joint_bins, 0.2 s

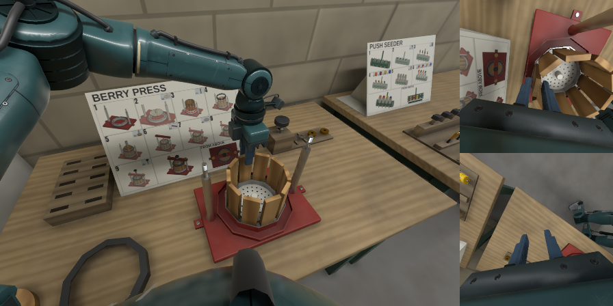R joints 125 67 -110 74 -80 106 -65, 456 -493 284, 0 0 -100, -95 31 0, 33. L joints 110 6 -117 80 115 -70 0, 483 -7 135, 1 0 -100, -91 -42 0, 22. Torso joints 359. Base. Head 5 43. Camera 112 7 492, 73 6 -68, 8 -100 0

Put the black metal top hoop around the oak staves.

128 128 128 128 128 128 128 76 138 128 130 126 137 121 124 50 128 128 128 128 128 128
